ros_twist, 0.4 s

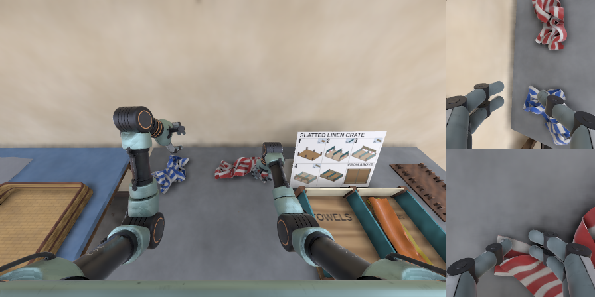R 558 -206 17, 1 2 -100, 56 83 2, 22, tips 0 -20 146, 12 19 146, -12 19 146. L 570 178 298, 51 -24 -82, -85 0 -53, 44, tips 0 31 146, 12 -30 147, -12 -30 147. Base. Head 0 48. Camera 130 0 733, 67 0 -74, 0 -100 0

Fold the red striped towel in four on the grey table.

right_twist: {linear: {x: 0.001, y: 0.001, z: 0.000}, angular: {x: 0.00, y: 0.00, z: 0.00}}
right_gripper: {position: 0.000}
right_thumb: {thumb_x: 0.000, thumb_y: 0.058, thumb_z: -0.023}
right_index: {index_x: 0.000, index_y: -0.051, index_z: -0.019}
right_middle: {middle_x: 0.000, middle_y: -0.050, middle_z: -0.019}
left_twist: {linear: {x: 0.000, y: 0.000, z: 0.000}, angular: {x: 0.00, y: 0.00, z: 0.00}}
left_gripper: {position: 0.044}
left_thumb: {thumb_x: 0.000, thumb_y: 0.000, thumb_z: 0.000}
left_index: {index_x: 0.000, index_y: 0.000, index_z: 0.000}
left_middle: {middle_x: 0.000, middle_y: 0.000, middle_z: 0.000}
cmd_vel: {linear: {x: 0.000, y: 0.000}, angular: {z: 0.000}}
head: {pan: 0.00, tilt: 0.00}
